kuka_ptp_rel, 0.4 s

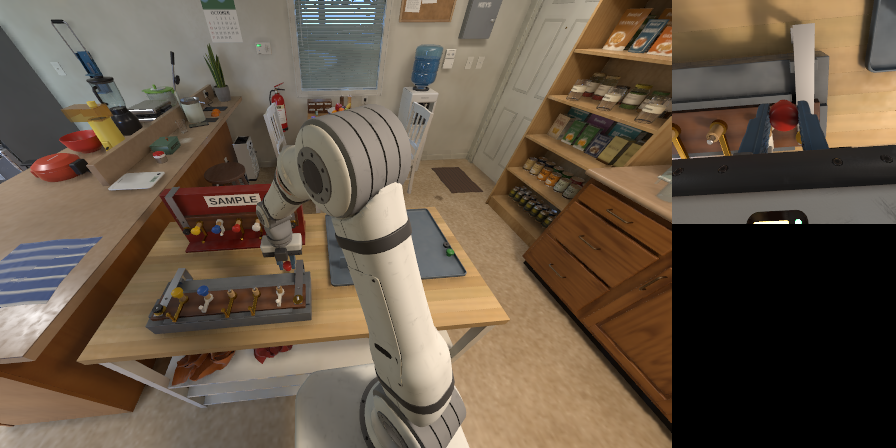R joints -32 23 115 -1 42 33, 458 243 148, 1 -1 -100, -2 -100 1, 27. Torso joints 554. Base. Camera 6 140 731, 73 -9 -68, -12 -99 0

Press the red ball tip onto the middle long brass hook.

PTP_REL {A1 -12.25, A2 5.36, A3 -9.23, A4 -0.05, A5 3.88, A6 12.28}
GRIP(0.0)
